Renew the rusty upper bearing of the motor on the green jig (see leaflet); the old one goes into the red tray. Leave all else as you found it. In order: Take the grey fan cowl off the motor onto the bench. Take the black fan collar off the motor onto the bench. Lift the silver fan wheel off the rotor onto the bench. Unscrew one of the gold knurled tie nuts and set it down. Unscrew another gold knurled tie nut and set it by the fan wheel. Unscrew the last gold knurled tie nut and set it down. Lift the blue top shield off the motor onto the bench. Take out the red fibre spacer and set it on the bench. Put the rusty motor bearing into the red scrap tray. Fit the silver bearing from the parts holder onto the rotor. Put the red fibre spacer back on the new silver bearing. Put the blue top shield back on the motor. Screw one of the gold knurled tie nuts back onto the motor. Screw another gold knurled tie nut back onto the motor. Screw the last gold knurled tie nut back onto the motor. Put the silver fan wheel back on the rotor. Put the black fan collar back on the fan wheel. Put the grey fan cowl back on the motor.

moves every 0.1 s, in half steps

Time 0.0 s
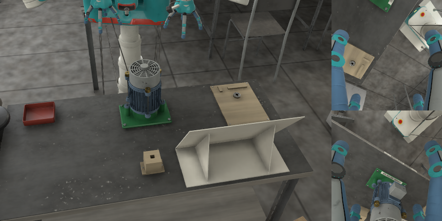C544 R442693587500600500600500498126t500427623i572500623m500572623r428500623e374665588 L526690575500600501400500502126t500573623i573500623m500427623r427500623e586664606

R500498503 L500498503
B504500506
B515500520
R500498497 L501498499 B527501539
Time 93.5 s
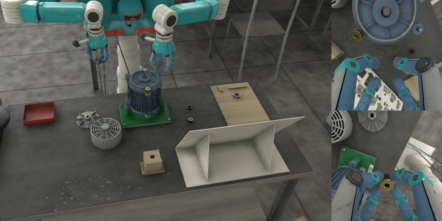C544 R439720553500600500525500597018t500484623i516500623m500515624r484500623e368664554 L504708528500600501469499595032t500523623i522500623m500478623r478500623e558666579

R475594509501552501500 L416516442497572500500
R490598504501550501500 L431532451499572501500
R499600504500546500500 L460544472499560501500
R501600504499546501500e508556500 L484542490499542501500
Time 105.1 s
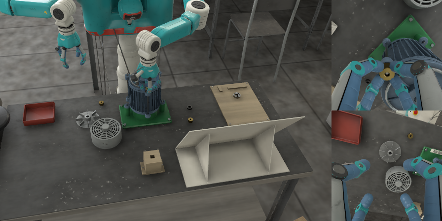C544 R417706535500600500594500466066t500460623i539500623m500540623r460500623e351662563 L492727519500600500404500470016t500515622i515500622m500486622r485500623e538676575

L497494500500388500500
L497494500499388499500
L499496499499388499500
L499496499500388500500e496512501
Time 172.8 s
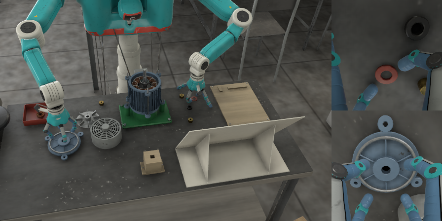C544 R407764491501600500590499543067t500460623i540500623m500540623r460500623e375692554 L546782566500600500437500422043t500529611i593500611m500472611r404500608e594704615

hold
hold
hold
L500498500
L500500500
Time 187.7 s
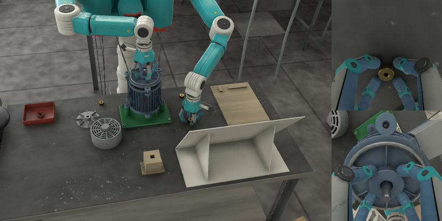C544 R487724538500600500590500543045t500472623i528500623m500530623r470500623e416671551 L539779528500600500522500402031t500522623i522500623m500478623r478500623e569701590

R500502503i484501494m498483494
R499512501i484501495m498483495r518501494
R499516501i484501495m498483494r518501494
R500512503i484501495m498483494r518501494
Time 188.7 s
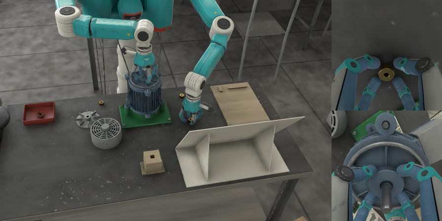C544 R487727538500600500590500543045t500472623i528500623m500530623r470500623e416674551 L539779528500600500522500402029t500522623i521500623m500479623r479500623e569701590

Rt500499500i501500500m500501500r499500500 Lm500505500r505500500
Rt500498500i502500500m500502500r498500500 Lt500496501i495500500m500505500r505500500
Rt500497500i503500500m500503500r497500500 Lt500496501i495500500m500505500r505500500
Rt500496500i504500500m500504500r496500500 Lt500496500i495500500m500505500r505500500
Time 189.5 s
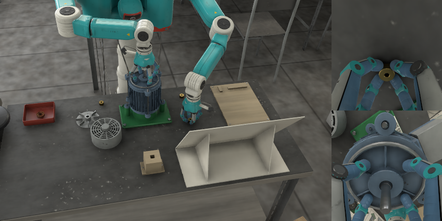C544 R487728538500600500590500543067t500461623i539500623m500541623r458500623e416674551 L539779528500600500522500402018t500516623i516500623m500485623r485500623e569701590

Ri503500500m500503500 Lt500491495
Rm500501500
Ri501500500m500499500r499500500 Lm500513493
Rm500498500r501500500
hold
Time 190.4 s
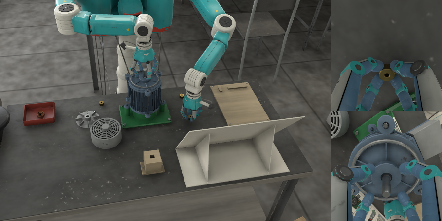C544 R487720538500600500590500544047t500471623i531500623m500531623r465500623e416671551 L539773528500600500525500403017t500516623i516500623m500485623r485500623e571699590

R476408510500494500500t500505500i490500500m500489500r512500500 L501406501500476500500i491500496m500509496
R443434517500492500500t500505500i495500500m500495500r511500500 L499392501500470500500
R414470527500494500500t500503500i495500500m500495500r505500500e411484488 L499386501500468500500r509500496e514470497
R395490531500494500500r505500500 L499386501501468499500e514450497
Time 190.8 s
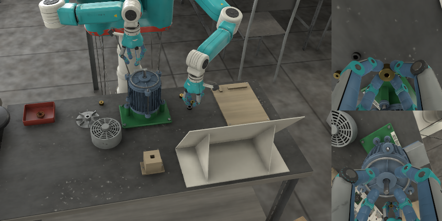C544 R473708542501600500588500548034t500477623i524500623m500524623r475500623e404664549 L539750528500600500546500411018t500516623i516500623m500485623r485500623e576690590

R393496534500494500500t500503499i495500499m500495499r504500499 L501388504501468499500
R395500534501494501500t500501500i499500500m500499500r503500500 L500384503500466500500
R397506533501494501500 L494388506501466501500t500495498
R401522531501492501500 L479392513500462500500
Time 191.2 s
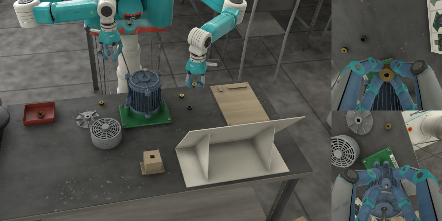C544 R451710549500600500585500553030t500478623i521500623m500522623r478500623e381665550 L538726529500600500567500426018t500516623i516500623m500485623r485500623e579677590

R410542529500492500500 L459402524500458500500
R429566523500492500500 L439424538500458500500i492500496
R451586519501492501500 L421448548500458500500
R475598511501492501500 L410472554503460500500
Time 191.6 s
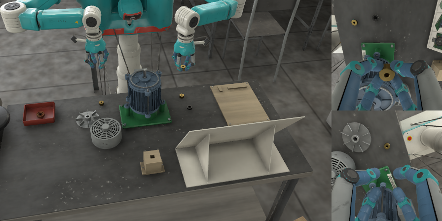C544 R438723553500600500582500557031t500478623i522500623m500522623r478500623e365673555 L526713536500600499585500447018t500516623i516500623m500485623r485500623e576669588

R490604504500492500500 L405488555501464501500
R497606503500494500500 L405500555500466500500
R500606503500494500500 L411508553500466500500
R500604503500494500500 L438522537501470501500
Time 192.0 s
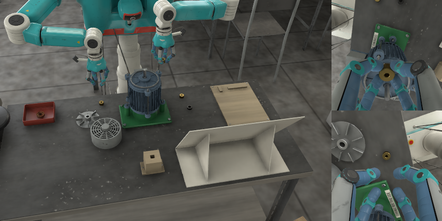C544 R436750553500600501579500562031t500478623i522500623m500522623r478500623e364686557 L504713548500600500596500473018t500516623i516500623m500485623r485500623e568669583

R500600503499494499500e507552510 L470534518501478501500
R500580503e509540508 L492526509500488500500
R499556501499496501500
R499528501
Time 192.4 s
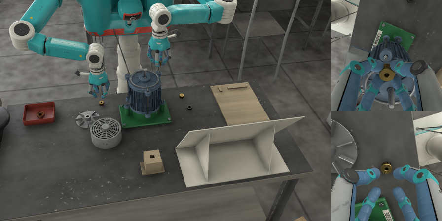C544 R436766553500600500577500564031t500478623i522500623m500522623r478500623e366695558 L502718550500600500598500481018t500516623i516500623m500485623r485500623e566672582

hold
hold
hold
L500516503500492500500
L500532503500484500500
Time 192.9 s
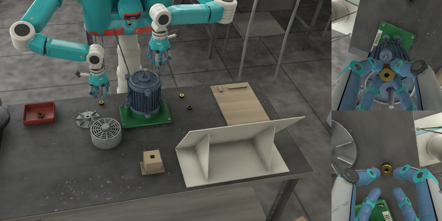C544 R436766553500600500577500564031t500478623i522500623m500522623r478500623e366696558 L502719550500600500599500483018t500516623i516500623m500485623r485500623e567673582

L500532503500486500500
L499522501
L499520501500498500500
L500516503
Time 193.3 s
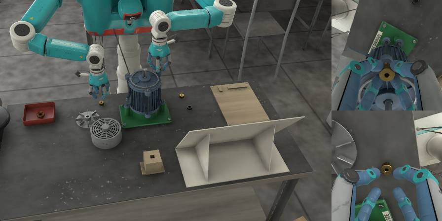C544 R436766553500600500577500564031t500478623i522500623m500522623r478500623e366696558 L502726550500600500599500489018t500516623i516500623m500485623r485500623e567677582

L500508503
hold
hold
hold
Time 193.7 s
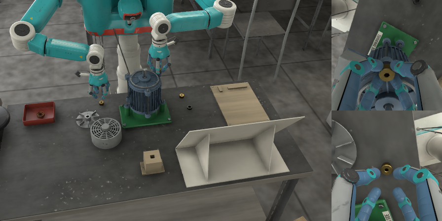C544 R436766553500600500577500564031t500478623i522500623m500522623r478500623e366696558 L502727550500600500599500489018t500516623i516500623m500485623r485500623e567677583

L500498500499544501500t500492496i488500495m501512494r513500494
L499498501499588501500t500491496i487500494m501513493r513500493
L501498501500606500500m501514493r513500493
L500496500500608500500m501514493
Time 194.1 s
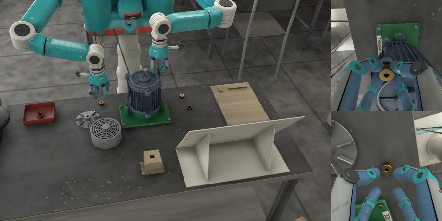C544 R436766553500600500577500564031t500478623i522500623m500522623r478500623e366696558 L502727550500600501575501434017t500515623i516500623m500485623r485500623e567677583

L500496500499608499500m501514493r513500493
L500496500497606500500m501514493
L500496500499606501500m501514493
L500496500500608500500
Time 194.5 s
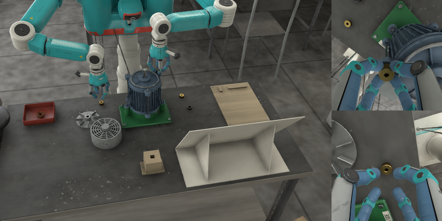C544 R436766553500600500577500564031t500478623i522500623m500522623r478500623e366696558 L502727550499600500505500400017t500515623i516500623m500485623r485500623e567676583

L500496500499608499500m501514493
L500496500497608500500i487500494m501514493
L500496500499608501500m501514493
L500496500500606500500m501514493
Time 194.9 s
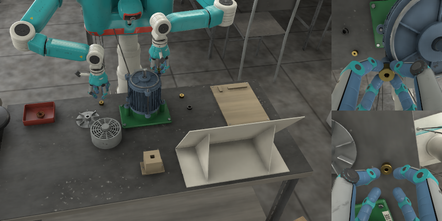C544 R436766553500600500577500564031t500478623i522500623m500522623r478500623e366696558 L502727550500600500432500427017t500516623i516500623m500485623r485500623e567675583

L499496499500606500500m501514493
L499496499499608501500m501514493
L500496500499608501500m501514493
L500496500497608500500m501514493
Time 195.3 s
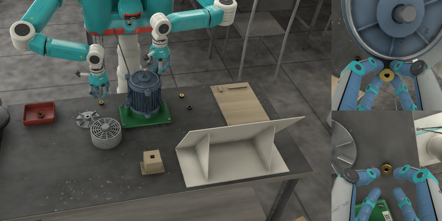C544 R436766553500600500577500564031t500478623i522500623m500522623r478500623e366696558 L502727550500600500400500497017t500516623i515500623m500485623r485500623e567675583

L497496500499608499500m501514493
L497496500500606500500m501514493
L497496500500606500500m501514493
L499496501499608501500m501514493
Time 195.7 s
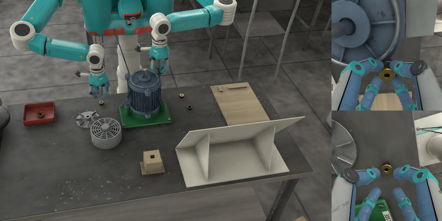C544 R436766553500600500577500564031t500478623i522500623m500522623r478500623e366696558 L502727550500600500428500569017t500516623i515500623m500485623r485500623e567674582

L499496501499608501500m501514493
L499496501500608500500m501514493
L499496501500608500500i487499494m501514493r514499493
L499496501500608500500i487499494m501514493r514499493
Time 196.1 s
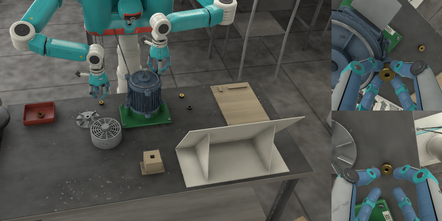C544 R436766553500600500577500564031t500478623i522500623m500522623r478500623e366696558 L502728550500600500500500600017t500516623i516500623m500485623r485500623e567674583

L499496501500608500500i487499494m501514493r514499493
L499496501500608500500i487499494m501514493
L499496501499606501500i487499494m502514493r513499493
L499496501499600501500t500493497i490499496m501510495r510499495
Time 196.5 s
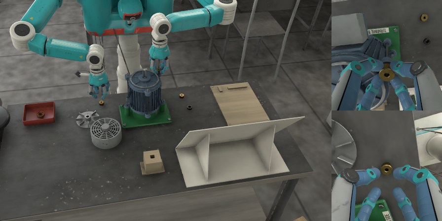C544 R436766553500600500577500564031t500478623i522500623m500522623r478500623e366696558 L502728550499600500571500571017t500516623i516500623m500485623r485500623e567673583

L499496501499562499500t500498499i497500499m500503499r504500499
L499494501499514499500t500501500i501500500m500499500r499500500
L500494503500456500500t500502500i502500500m500498500r498500500
L500494503500412500500t500503500i503500500m500496500r497500500
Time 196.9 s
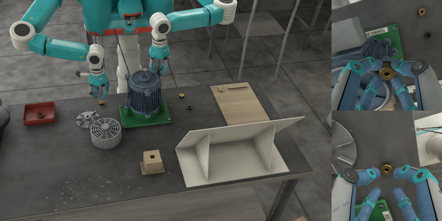C544 R436766553500600500577500564031t500478623i522500623m500522623r478500623e366696558 L502727550500600500567500574021t500518624i518500624m500484623r483500623e567673583

L500494503500392500500t500504500i504500500m500496500r496500500
L499494501500390500500m500495500r495500500
L501496501501388501500
L501496501501388501500
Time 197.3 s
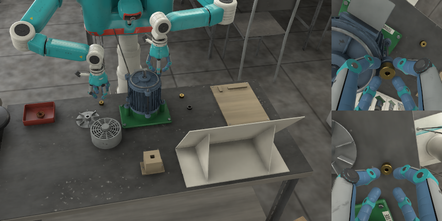C544 R436766553500600500577500564031t500478623i522500623m500522623r478500623e366696558 L502726550499600500491500600029t500522624i521500624m500479623r479500623e567673583

L500496503500388500500
L499498501500388500500
L499498501500390500500
L500498503500390500500
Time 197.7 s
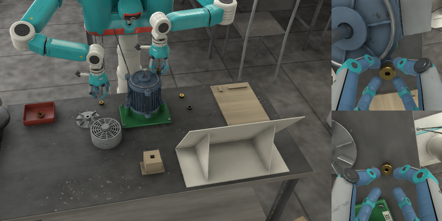C544 R436766553500600500577500564031t500478623i522500623m500522623r478500623e366696558 L502726550500600500421500561030t500522624i521500624m500478623r478500623e567674583

L500496503500388500500
L499496501500388500500
L500496500500388500500
L501498501500388500500
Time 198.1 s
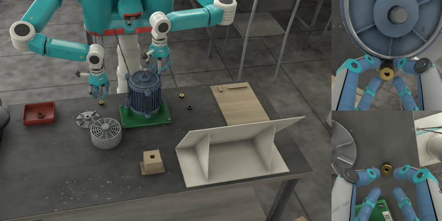C544 R436766553500600500577500564031t500478623i522500623m500522623r478500623e366696558 L502726550500600500401500483030t500522624i521500624m500478623r478500623e567674582

L500498503501388501500
L500496503500390500500
L499496501500390500500
L499496501500388500500
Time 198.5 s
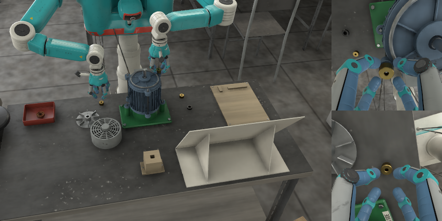C544 R436766553500600500577500564031t500478623i522500623m500522623r478500623e366696558 L502726550500600500446500416030t500522624i521500624m500478623r478500623e567674583

L500498503500388500500
L500498503500388500500
L499498501500388500500
L500496500500388500500
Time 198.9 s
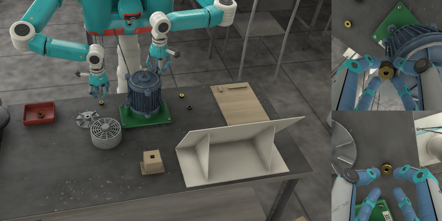C544 R436766553500600500577500564031t500478623i522500623m500522623r478500623e366696558 L502726550500600500526500403030t500522624i521500624m500478623r478500623e567675583

L501496501501390501500
L500498503501390501500
L500498503500388500500
L499496501501388499500
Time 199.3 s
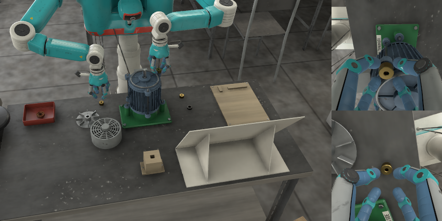C544 R436766553500600500577500564031t500478623i522500623m500522623r478500623e366696558 L502726550500600500589500454030t500522624i521500624m500478623r478500623e567676583

L499498501500388500500
L499500501500396500500t500495500i494500500m500505500r505500500
L500500503500434500500t500494500r506500500
L500500503500474500500t500494500i494500500m500505500
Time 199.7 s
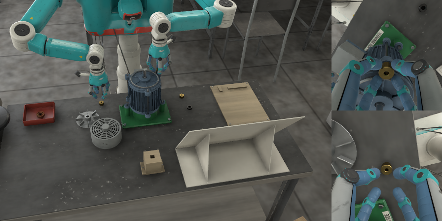C544 R436766553500600500577500564031t500478623i522500623m500522623r478500623e366696558 L502727550500600500599500512022t500517624i517500624m500482623r482500624e567677583

Lt500494499i493500499m500506499r506500499
L500500500t500499499i498500499m500506500r506500500
Lt500498499i496500498m500502499r502500499
Lt500494497i491500496m500506497r506500497
L499498501500508500500t500490495i485500492m500512493r511500493
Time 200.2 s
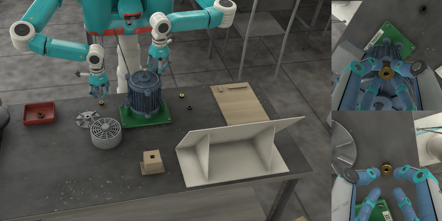C544 R436766553500600500577500564031t500478623i522500623m500522623r478500623e366696558 L502727550500600500599500513019t500516624i517500624m500484624r484500624e567677583

L499498501500546500500t500484492i477500487m500520489r519500489
L499498501500588500500t500481490i473500483m500524485r524500485
L499496501500608500500t500487493i480500489m500517490r517500490
L499496501500612500500
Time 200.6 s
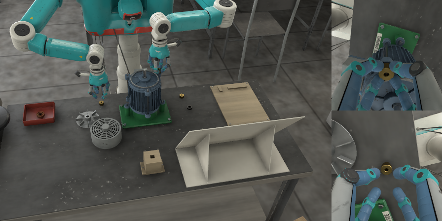C544 R436766553500600500577500564031t500478623i522500623m500522623r478500623e366696558 L502727550500600500592500460016t500515623i515500623m500485623r486500622e567676583

L499498501499612501500t500487493
L499496501499612501500r517500491
L499496501499612499500
L500498500499612499500
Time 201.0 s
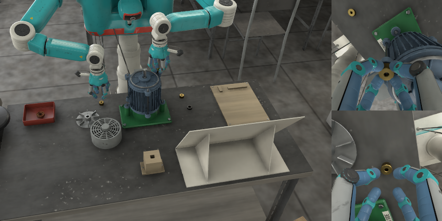C544 R436766553500600500577500564031t500478623i522500623m500522623r478500623e366696558 L502727550500600500532500405016t500515623i515500623m500485623r485500623e567676582

L500496500499612501500
L500496500499612501500t500485492i478500487m501520489r519500489
L500498500500612500500t500487493i480500489m501518490r517500490
L500496500500612500500t500485492i478500487m501520488r520500488
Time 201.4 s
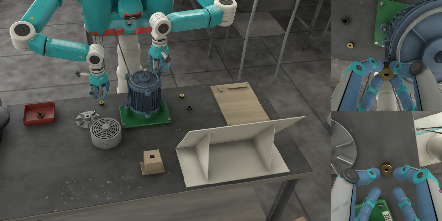C544 R436766553500600500577500564031t500478623i522500623m500522623r478500623e366696558 L502727550500600500452500412016t500514623i515500623m500485623r485500623e567675583

L500496500500612500500t500484491i476500486m501522487r522500487
L500496500497612500500t500482490i474500484m501525485r524500485
L500496500497610500500
L500496500500612500500m501524485
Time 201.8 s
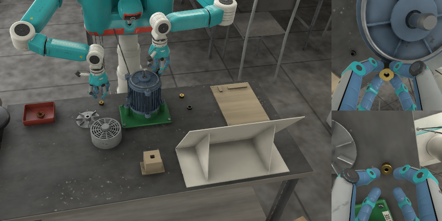C544 R436766553500600500577500564031t500478623i522500623m500522623r478500623e366696558 L502727550500600500403500476016t500514623i515500623m500485622r485500623e567674583

L500496500500612500500m501524485
L500496500500612500500
L500496500500612500500
L500496500500612500500
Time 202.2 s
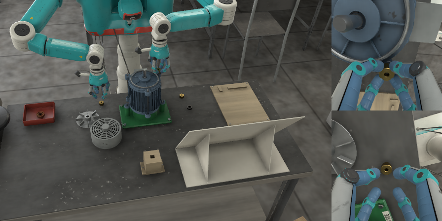C544 R436766553500600500577500564031t500478623i522500623m500522623r478500623e366696558 L502727550500600501417500556016t500514623i515500623m500485622r485500623e567674582

L500496500499612501500
L500496500499612501500
L500496500499612499500
L500496500499612499500
